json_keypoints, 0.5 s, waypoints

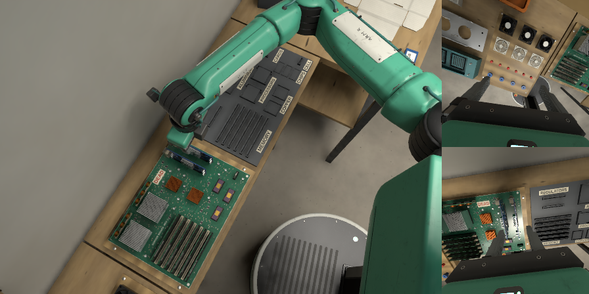R 565 -204 127, -1 0 -100, -18 -98 0, 48. L 512 326 223, 0 0 -100, 0 -100 0, 110. Base. Camera 399 98 981, 10 -33 -94, -96 -27 0
{"right": {"points": [565.8, -204.1, 246.9, 570.9, -171.1, 126.7, 558.7, -237.9, 127.1]}, "left": {"points": [511.8, 326.2, 343.2, 511.6, 260.6, 223.5, 511.7, 390.6, 222.9]}, "base": [0.0, 0.0, 0.000]}

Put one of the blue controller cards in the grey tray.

{"right": {"points": [568.0, -204.9, 210.2, 572.2, -184.7, 90.2, 563.1, -224.7, 90.2]}, "left": {"points": [511.5, 333.7, 343.2, 511.4, 268.7, 223.2, 511.4, 398.7, 223.2]}}
